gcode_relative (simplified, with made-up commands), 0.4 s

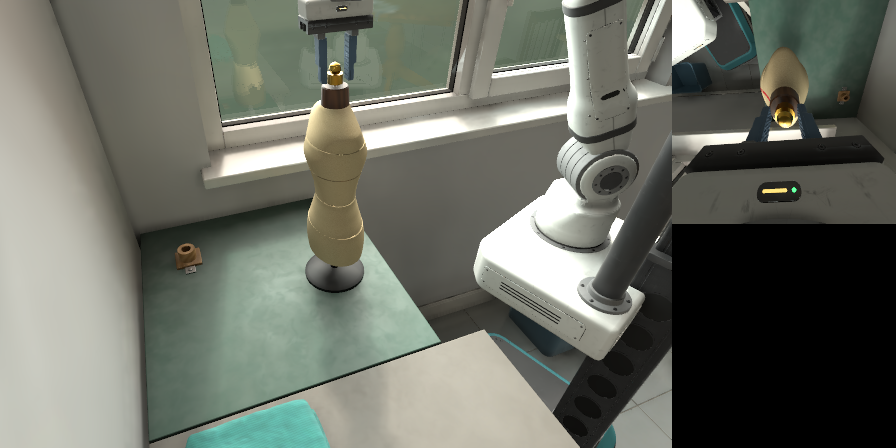R 398 392 470, -1 0 -100, 33 94 -1, 37. Base. Camera -158 886 721, 59 -53 -61, -66 -75 0

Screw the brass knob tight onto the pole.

G91 G1 X-0.2 Y-0.3 Z-0.2 A0.1 B-0.3 C25.9 S37.5
